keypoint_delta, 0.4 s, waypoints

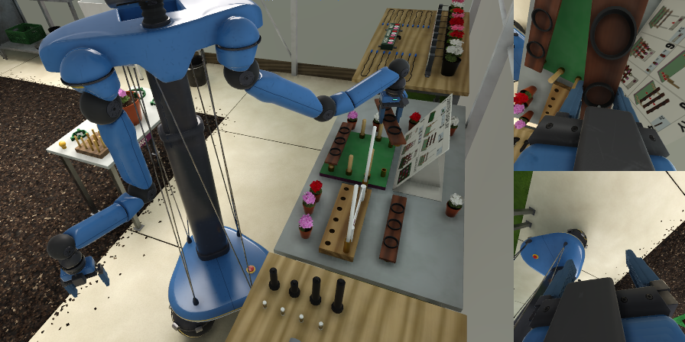R -643 1030 627, 0 100 0, -93 0 -36, 94. L 485 840 1229, 1 100 0, 100 -1 -6, 55. Base. Camera 1097, -5 66 75, 100 8 0

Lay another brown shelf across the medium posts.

R500500500 L424549567485500483511500514 B500500500
